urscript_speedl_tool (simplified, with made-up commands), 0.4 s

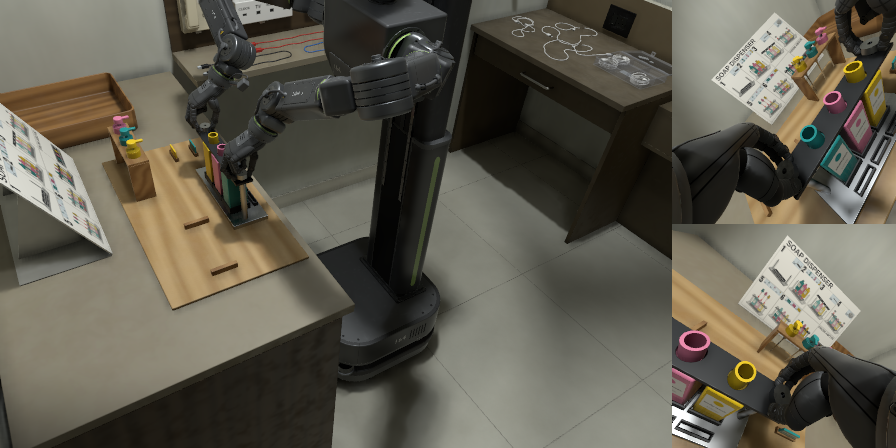R -293 745 1195, 1 100 0, -93 1 -36, 19, tips 12 24 104, 20 55 105, 5 57 105, -8 34 50, -18 33 44. L -179 747 1005, 2 100 1, 97 -2 22, 19, tips 14 -24 104, 20 -55 105, 6 -56 105, -8 -34 49, -18 -34 44. Base. Camera 1698, 3 66 75, 100 -4 0

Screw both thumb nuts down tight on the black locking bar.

right: speedl(in_tool([-0.001, 0.001, 0.001, 0.00, -0.01, 1.76]), a=5)
right: rq_move(239)
right: set_thumb([0.003, -0.001, 0.000])
right: set_index([0.000, 0.000, 0.000])
right: set_middle([-0.002, 0.000, -0.002])
right: set_ring([-0.002, 0.003, 0.000])
right: set_little([-0.001, 0.001, 0.003])
left: speedl(in_tool([-0.001, 0.002, 0.000, 0.00, 0.00, 1.07]), a=5)
left: rq_move(238)
left: set_thumb([0.001, 0.008, 0.004])
left: set_index([0.002, -0.006, 0.003])
left: set_middle([0.001, -0.002, 0.001])
left: set_ring([0.000, -0.002, -0.002])
left: set_little([0.000, -0.003, 0.000])
set_base([0.000, 0.000, 0.000])
